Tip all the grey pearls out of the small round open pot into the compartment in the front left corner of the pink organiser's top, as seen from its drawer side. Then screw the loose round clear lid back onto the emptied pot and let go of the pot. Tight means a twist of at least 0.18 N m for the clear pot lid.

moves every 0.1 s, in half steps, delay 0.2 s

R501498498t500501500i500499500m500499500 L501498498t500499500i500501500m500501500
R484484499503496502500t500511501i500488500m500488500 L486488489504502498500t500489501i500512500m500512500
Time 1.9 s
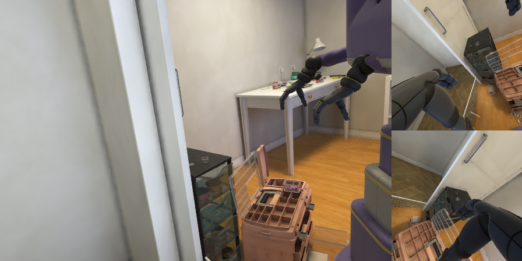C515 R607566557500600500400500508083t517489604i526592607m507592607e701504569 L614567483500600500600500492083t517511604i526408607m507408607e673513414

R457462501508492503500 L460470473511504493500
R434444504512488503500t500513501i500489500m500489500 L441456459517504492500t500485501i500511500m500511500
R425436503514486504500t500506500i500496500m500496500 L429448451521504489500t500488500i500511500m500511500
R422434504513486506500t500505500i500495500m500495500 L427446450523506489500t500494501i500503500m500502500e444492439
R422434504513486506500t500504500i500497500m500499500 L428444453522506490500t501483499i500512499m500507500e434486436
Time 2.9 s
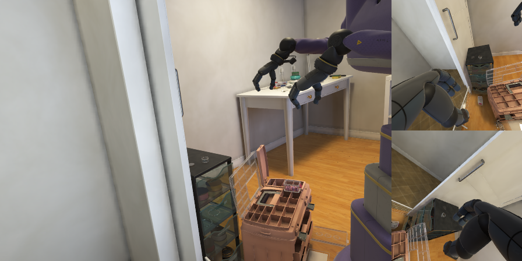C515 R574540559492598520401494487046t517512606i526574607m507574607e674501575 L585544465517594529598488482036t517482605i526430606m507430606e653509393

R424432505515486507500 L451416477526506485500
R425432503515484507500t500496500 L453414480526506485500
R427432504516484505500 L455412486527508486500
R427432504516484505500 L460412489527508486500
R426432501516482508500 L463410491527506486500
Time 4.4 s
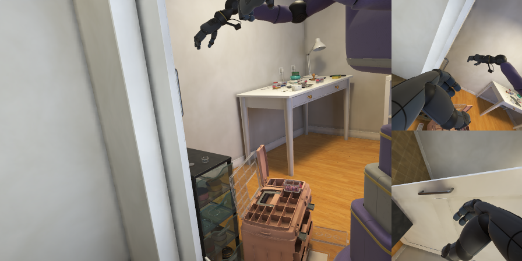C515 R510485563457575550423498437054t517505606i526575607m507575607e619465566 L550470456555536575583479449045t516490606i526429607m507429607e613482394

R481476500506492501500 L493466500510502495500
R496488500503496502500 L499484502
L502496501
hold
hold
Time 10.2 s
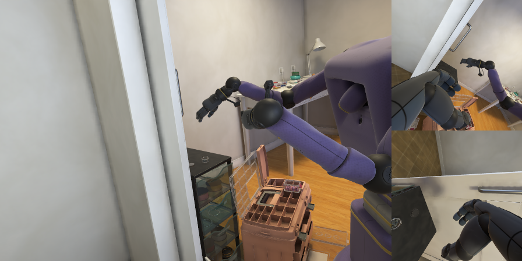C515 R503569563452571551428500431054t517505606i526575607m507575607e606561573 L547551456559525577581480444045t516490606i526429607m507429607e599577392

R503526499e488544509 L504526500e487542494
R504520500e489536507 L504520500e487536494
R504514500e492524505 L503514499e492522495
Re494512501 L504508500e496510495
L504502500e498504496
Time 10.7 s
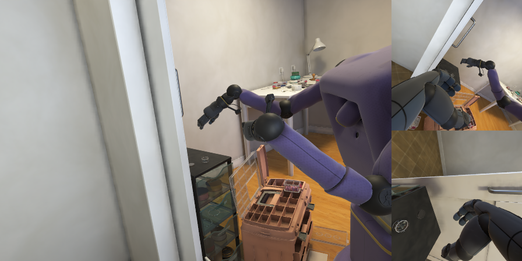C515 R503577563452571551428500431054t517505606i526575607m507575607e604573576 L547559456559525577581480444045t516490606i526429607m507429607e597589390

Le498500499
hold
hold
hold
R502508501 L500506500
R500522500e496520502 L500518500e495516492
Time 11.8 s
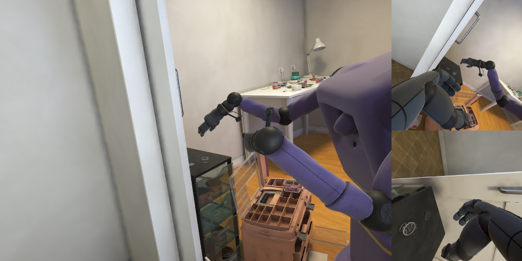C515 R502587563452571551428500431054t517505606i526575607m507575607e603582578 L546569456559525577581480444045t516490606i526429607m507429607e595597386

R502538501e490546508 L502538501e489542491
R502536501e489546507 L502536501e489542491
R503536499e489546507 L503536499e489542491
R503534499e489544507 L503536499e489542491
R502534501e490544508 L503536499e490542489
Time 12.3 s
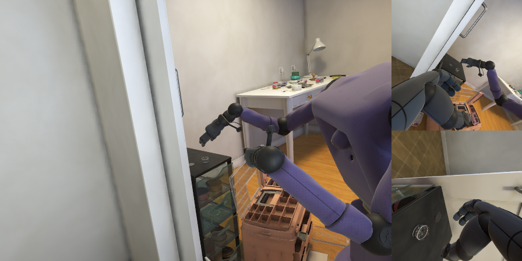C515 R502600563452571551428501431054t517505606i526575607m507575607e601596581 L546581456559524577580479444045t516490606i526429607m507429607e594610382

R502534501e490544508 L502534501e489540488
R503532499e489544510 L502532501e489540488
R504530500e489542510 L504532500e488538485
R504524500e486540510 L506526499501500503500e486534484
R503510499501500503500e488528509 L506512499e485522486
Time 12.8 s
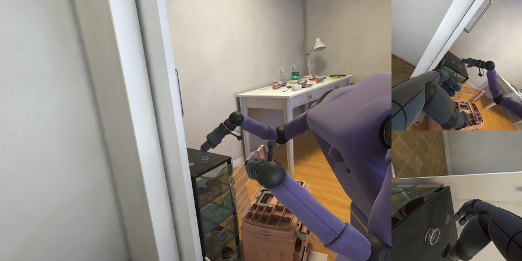C515 R502610563452571551428500431054t517505606i526575607m507575607e599608584 L546591456559524577581479445045t516490606i526429607m507429607e591621379

R503498499 L504500500e491506492
hold
hold
L500502500
hold
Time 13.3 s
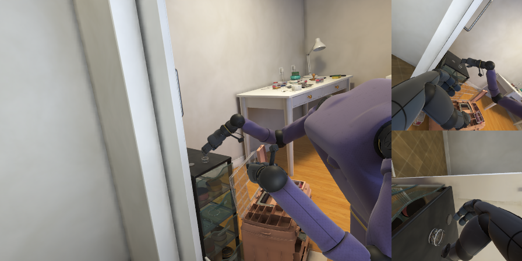C515 R503611563451570551428500431054t517505606i526575607m507575607e597614586 L547593456559525577581481444045t516490606i526429607m507429607e589626375

R500504504
R493518512
R485532521
R482536524501500498500
R485532521
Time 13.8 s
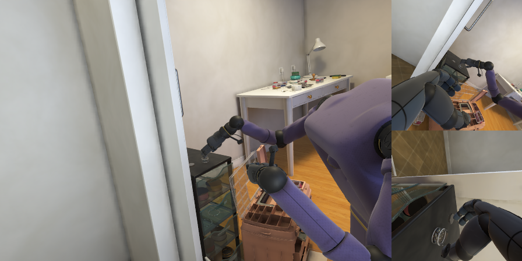C515 R501615565451571551428500431054t517505606i526575607m507575607e598614586 L547594456559525577581480444045t516490606i526429607m507429607e589626375

R488524516
R491516511
R497506505
hold
hold
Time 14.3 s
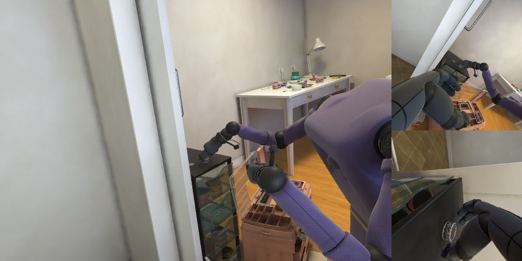C515 R498622569452571552428501431054t517505606i526575607m507575607e599615586 L547594456559525577581480444045t516490606i526429607m507429607e589626375

hold
hold
R500498500
hold
R500496500
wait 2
Rt500503500i500496500m500496500
Rt500512500i500488500m500488500
Ri500488500m500488500
Rt500511500i500488500m500488500
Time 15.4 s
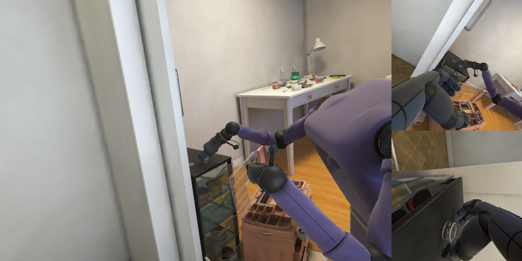C515 R497622569452571552428501431053t517506606i526574607m507574607e598615586 L547594456559525577581480444045t516490606i526429607m507429607e589626375

Rt500508500i500495500m500495500
Rt500499500i500499500m500499500
Rt501505499i500495499m500497499
Rt501510498i500491498m500494499
Rt501513497i500490497m500494498
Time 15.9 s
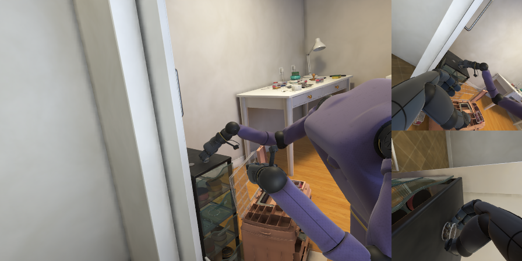C515 R497622569452571552428501431031t516516606i526562607m507562607e598615586 L547594456559525577581480444045t516490606i526429607m507429607e589626375

hold
Rm500495499
R506476499498502499500t502509499i500494499m500496500
R512450496498504499500m500497499
R537452485494512499500m500496499
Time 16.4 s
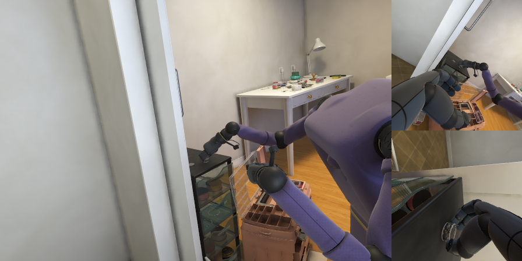C515 R497622569452571552428501431027t515517605i526560606m507560606e598615586 L547594456559525577581480444045t516490606i526429607m507429607e589626375

R570478475489524495500i500493498
R586500468488530493500
R588510468488532493500t503511499i500492498m500495499
R586522468486532492500t503512498
R580534470486532492500t503514497i500491497m500494498
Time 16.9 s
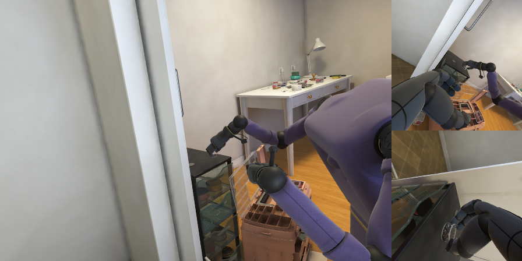C515 R511615564462576553418499443028t515516606i526560607m507560607e600616587 L547594456559525577581480444045t516490606i526429607m507429607e589626375

R573550473488532493500
R567562476488530493500
R559572480488528493500i500491497
R551578482488526493500
R548580483490526494500
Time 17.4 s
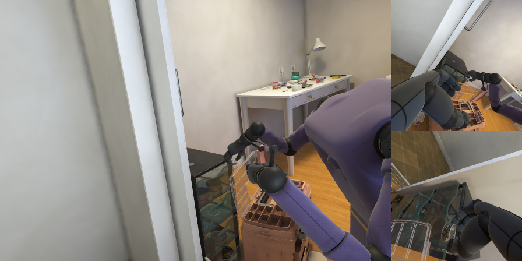C515 R532627556484584551404500470027t515516606i526559607m507559607e609627583 L547594456559525577581480444045t516490606i526429607m507429607e589626375

R549580486490526494500
R552580485490526494500
R553578483490526494500
R554576484490526494500
R558574486490528494500
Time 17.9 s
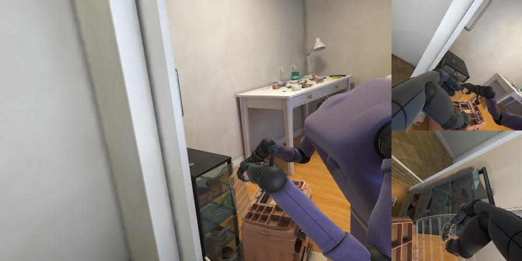C515 R547650552502590544400504495027t515516605i526559607m507559607e623637577 L547594456559525577581480444045t516490606i526429607m507429607e589626375

R556568485490526494500
R551558487490522494500
R541546490490518496500
R530534493494514499500
R519518495497508498500
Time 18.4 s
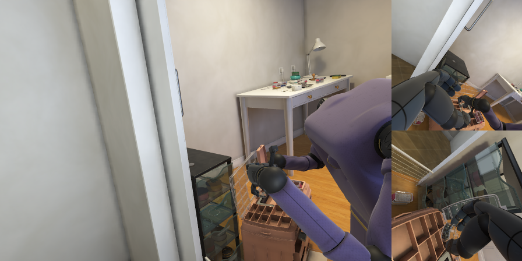C515 R562670547517593533402511519027t515516605i526559607m507559607e639643570 L547594456559525577581480444045t516490606i526429607m507429607e589626375

hold
hold
hold
hold
hold
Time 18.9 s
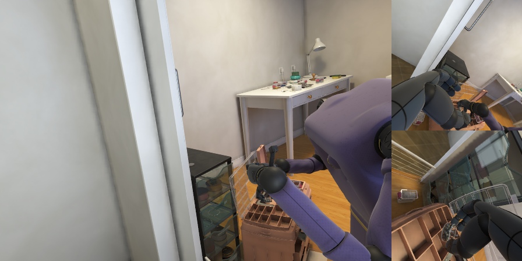C515 R567675546520594528404513525027t515516605i526559607m507559607e643644568 L547594456559525577581480444045t516490606i526429607m507429607e589626375

hold
hold
hold
hold
hold
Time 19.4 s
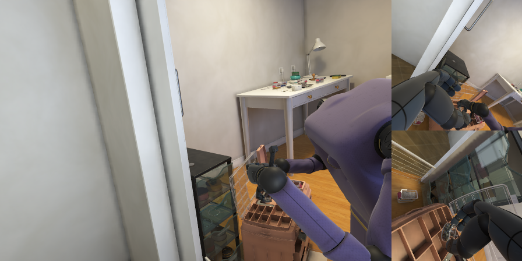C515 R567675546520594528404513525027t515516605i526559607m507559607e643644568 L547594456559525577581480444045t516490606i526429607m507429607e589626375

hold
hold
hold
hold
hold
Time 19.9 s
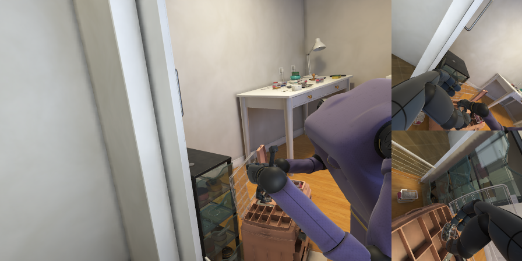C515 R567674546520594528404513525027t515516605i526559607m507559607e643644568 L547594456559525577581480444045t516490606i526429607m507429607e589626375

hold
hold
hold
hold
hold
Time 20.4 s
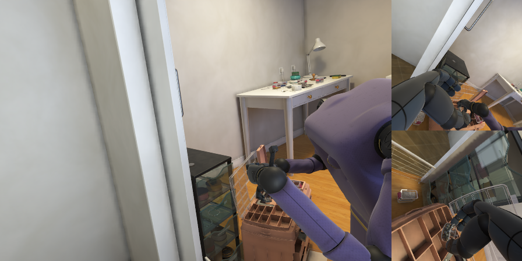C515 R567675546520594528404513525027t515516605i526559607m507559607e643644568 L547594456559525577581480444045t516490606i526429607m507429607e589626375

hold
hold
hold
hold
hold
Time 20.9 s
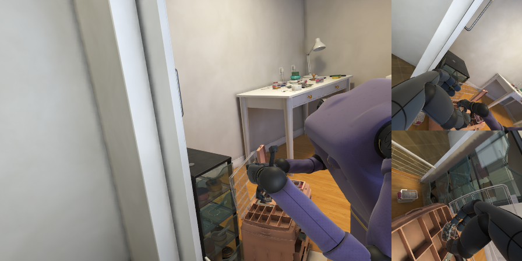C515 R567675546520594528404513525027t515516605i526559607m507559607e643644568 L547594456559525577581480444045t516490606i526429607m507429607e589626375

hold
hold
hold
hold
hold
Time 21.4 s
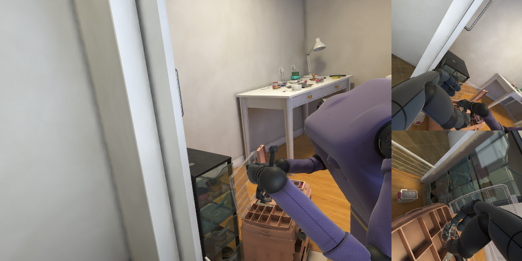C515 R567675546520594528404513525027t515516605i526559607m507559607e643644568 L547594456559525577581480444045t516490606i526429607m507429607e589626375

hold
hold
hold
hold
hold
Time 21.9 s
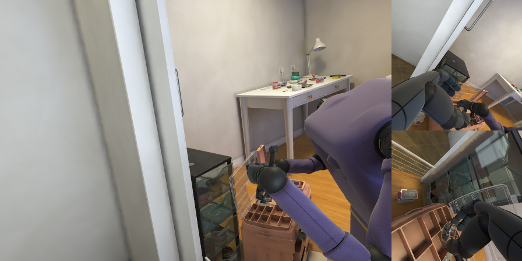C515 R567675546520594528404513525027t515516605i526559607m507559607e643644568 L547594456559525577581480444045t516490606i526429607m507429607e589626375

hold
hold
hold
hold
hold
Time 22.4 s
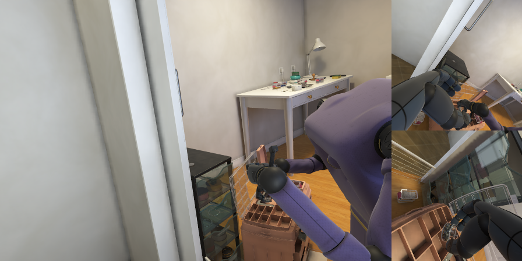C515 R567675546520594528404513525027t515516605i526559607m507559607e643644568 L547594456559525577581480444045t516490606i526429607m507429607e589626375

hold
hold
hold
hold
hold
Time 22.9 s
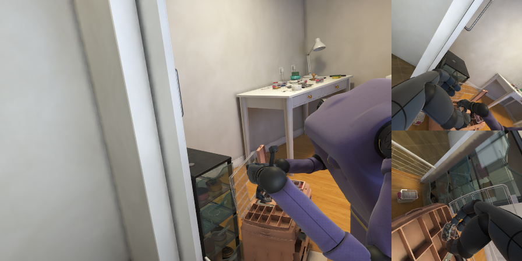C515 R567675546520594528404513525027t515516605i526559607m507559607e643644568 L547594456559525577581480444045t516490606i526429607m507429607e589626375

hold
hold
hold
hold
hold
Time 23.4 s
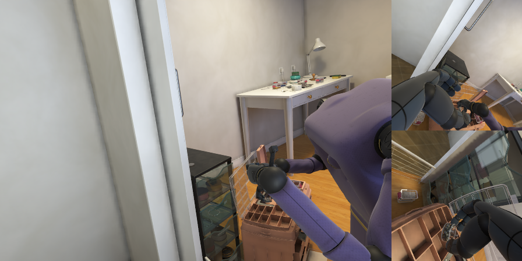C515 R567675546520594528404513525027t515516605i526559607m507559607e643644568 L547594456559525577581480444045t516490606i526429607m507429607e589626375

hold
hold
hold
hold
hold
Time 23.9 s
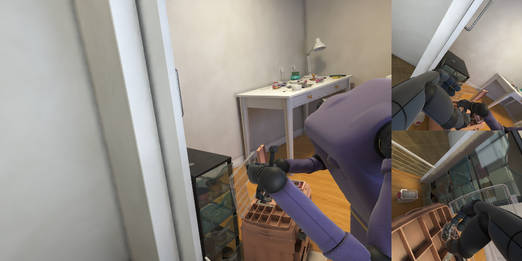C515 R567675546520594528404513525027t515516605i526559607m507559607e643644568 L547594456559525577581480444045t516490606i526429607m507429607e589626375

hold
hold
hold
hold
hold
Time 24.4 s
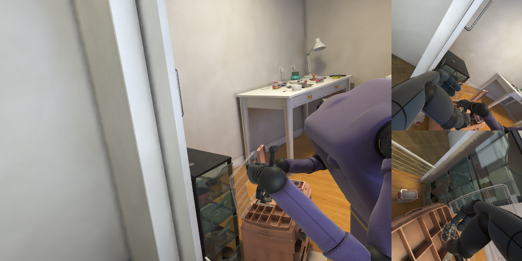C515 R567675546520594528404513525027t515516605i526559607m507559607e643644568 L547594456559525577581480444045t516490606i526429607m507429607e589626375

hold
hold
hold
hold
hold
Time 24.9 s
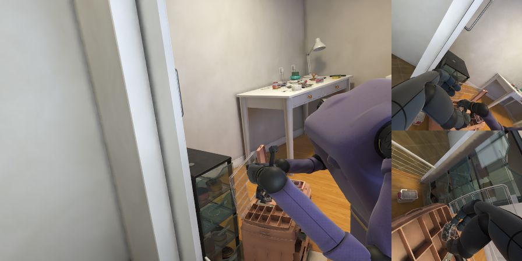C515 R567675546520594528404513525027t515516605i526559607m507559607e643644568 L547594456559525577581480444045t516490606i526429607m507429607e589626375

hold
hold
hold
hold
hold
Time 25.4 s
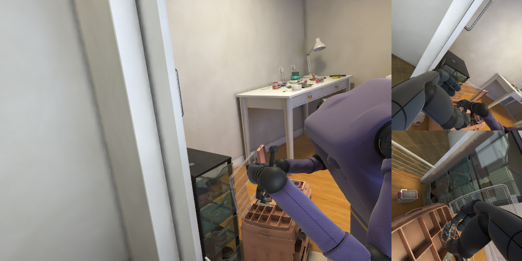C515 R567675546520594528404513525027t515516605i526559607m507559607e643644568 L547594456559525577581480444045t516490606i526429607m507429607e589626375

hold
hold
hold
hold
hold
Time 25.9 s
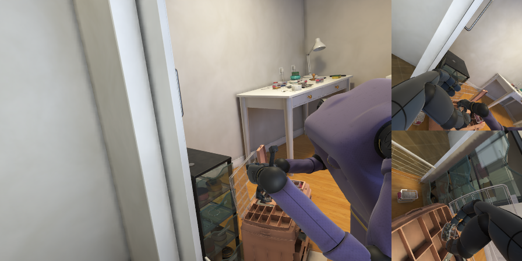C515 R567675546520594528404513525027t515516605i526559607m507559607e643644568 L547594456559525577581480444045t516490606i526429607m507429607e589626375

hold
hold
hold
hold
hold
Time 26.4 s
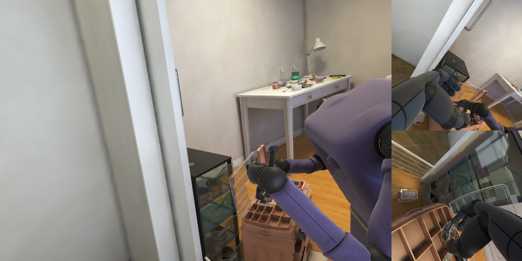C515 R567675546520594528404513525027t515516605i526559607m507559607e643644568 L547594456559525577581480444045t516490606i526429607m507429607e589626375

hold
hold
hold
hold
hold
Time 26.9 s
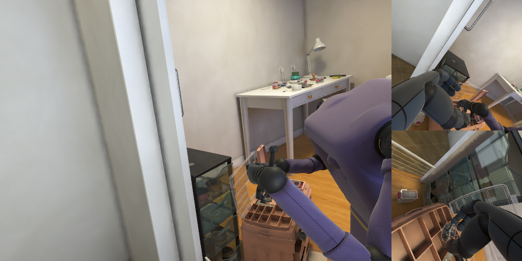C515 R567675546520594528404513525027t515516605i526559607m507559607e643644568 L547594456559525577581480444045t516490606i526429607m507429607e589626375

hold
hold
hold
hold
hold
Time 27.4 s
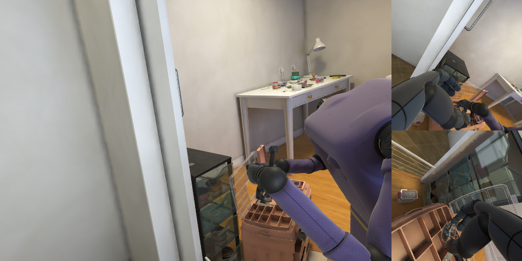C515 R567675546520594528404513525027t515516605i526559607m507559607e643644568 L547594456559525577581480444045t516490606i526429607m507429607e589626375

hold
hold
hold
hold
hold
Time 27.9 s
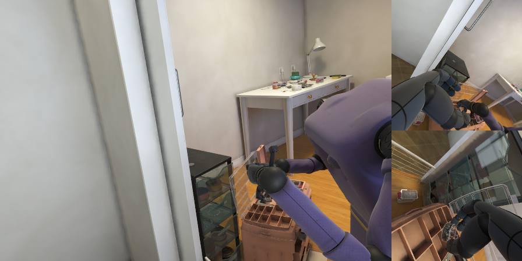C515 R567675546520594528404513525027t515516605i526559607m507559607e643644568 L547594456559525577581480444045t516490606i526429607m507429607e589626375

hold
hold
hold
R512514489494508501500
R523530474489518503500e523508479
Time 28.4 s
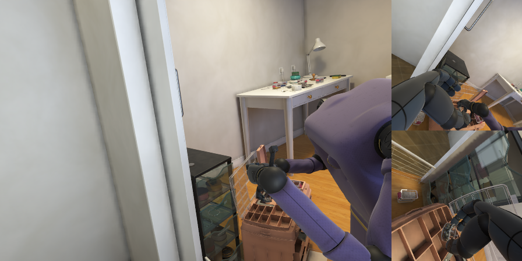C515 R567675546520594528404513525027t515516605i526559607m507559607e643644568 L547594456559525577581480444045t516490606i526429607m507429607e589626375

R531542465485524505500
R537548459482526506500
R540548459481526505500
R538546462481526505500
R530540471478524505500
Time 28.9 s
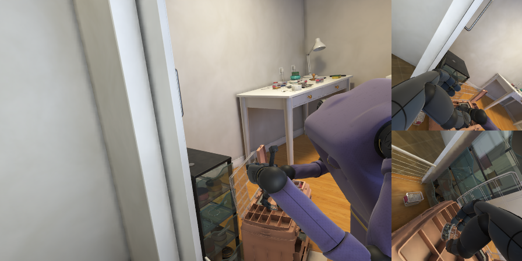C515 R573684538521597515409514539027t515516605i526559607m507559607e650646561 L547594456559525577581480444045t516490606i526429607m507429607e589626375

R521532482476520509500
R513522494473514509500
R506514501471510513500
R503510507471508513500e526488523
R503510507471508513500e524486526
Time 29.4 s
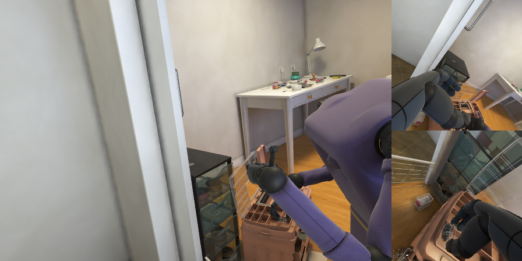C515 R580694531516598489418520553027t515516605i526559607m507559607e662645555 L547594456559525577581480444045t516490606i526429607m507429607e589626375

R504506509470508514500
R504504509467506515500
R504504509466504517500
R505504508468504518500
R505502508469502516500
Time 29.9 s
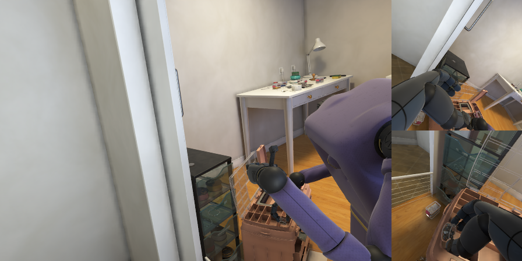C515 R580697532502592460419525553027t515516605i526559607m507559607e670641562 L547594456559525577581480444045t516490606i526429607m507429607e589626375

R505500508469502516500
R505500508468502518500
R505502508468500518500
R505502508468498518500
R503500507466500517500
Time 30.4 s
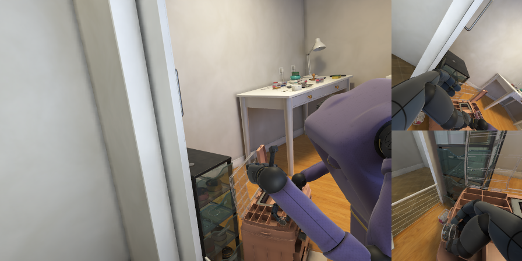C515 R581697533487575435416527547027t515516605i526559607m507559607e674635571 L547594456559525577581480444045t516490606i526429607m507429607e589626375

R503498507466500517500
R502500508468500518500
R504500512471502517500e422472557
R505496510469502516500e440488529
R507490504466498517500
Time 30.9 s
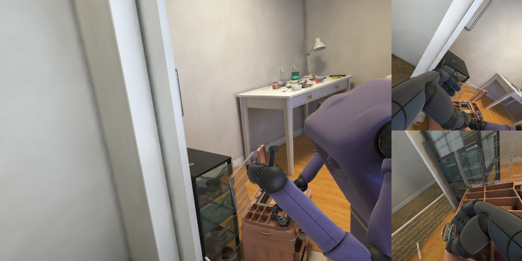C515 R581698534478548415411526538027t515516605i526559607m507559607e661625592 L547594456559525577581480444045t516490606i526429607m507429607e589626375

R504486505469498516500
R503490502479500511500
R503494499492500505500
hold
hold
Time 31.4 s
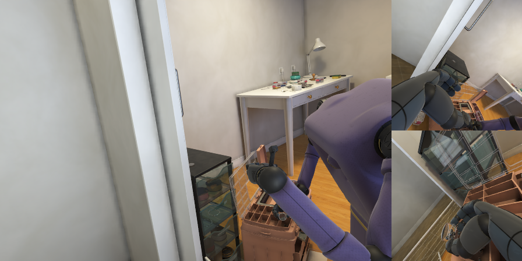C515 R582696536473521406408523532027t515516605i526559607m507559607e650624595 L547594456559525577581480444045t516490606i526429607m507429607e589626375

R501498498
hold
hold
hold
hold
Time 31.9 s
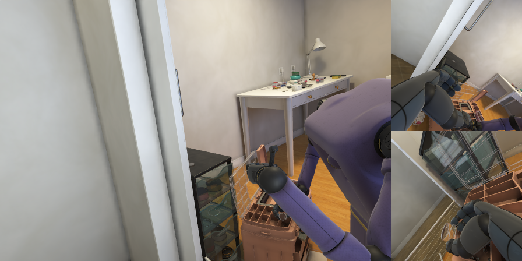C515 R582695536473520406408523532027t515516605i526559607m507559607e650624595 L547594456559525577581480444045t516490606i526429607m507429607e589626375

hold
hold
hold
hold
hold
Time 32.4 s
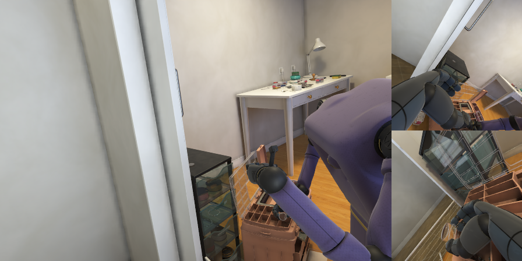C515 R582695536473520406408523532027t515516605i526559607m507559607e650624595 L547594456559525577581480444045t516490606i526429607m507429607e589626375

hold
hold
hold
hold
hold
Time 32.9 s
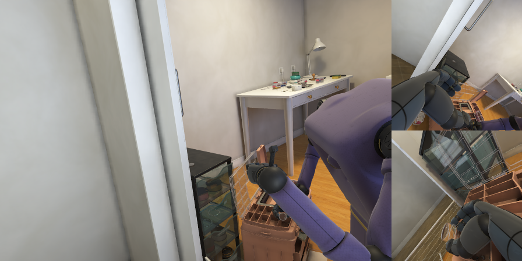C515 R582695536473520406408523532027t515516605i526559607m507559607e650624595 L547594456559525577581480444045t516490606i526429607m507429607e589626375

hold
R498492499508490498500
R498486496518482497500
R498482496522476495500
R496482495525474494500
